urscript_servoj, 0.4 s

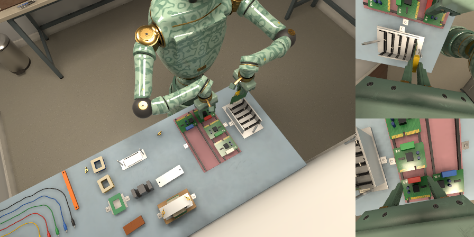R joints 79 37 -92 125 92 -106 123, 394 -120 78, 23 0 -97, -1 -100 0, 64. L joints 81 21 -72 107 129 -134 40, 413 54 174, 0 0 -100, -100 4 0, 13. Torso joints 363. Base. Camera 809 -456 1175, -39 16 -91, 50 86 -7
servoj([1.3768, 0.6498, -1.6116, 2.1873, 1.5996, -1.8456, 2.1507]) # right
rq_move(107) # right
servoj([1.4115, 0.3641, -1.2634, 1.8737, 2.2599, -2.3353, 0.7050]) # left
rq_move(225) # left
set_torso([0.363])
set_base([0.000, 0.000, 0.0000])

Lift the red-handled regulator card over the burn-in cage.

servoj([1.3535, 0.6172, -1.6310, 2.1381, 1.5905, -1.8406, 2.1657]) # right
servoj([1.3539, 0.3691, -1.2671, 1.8797, 2.1915, -2.3173, 0.6814]) # left
rq_move(255) # left
set_base([0.000, 0.000, -0.0001])
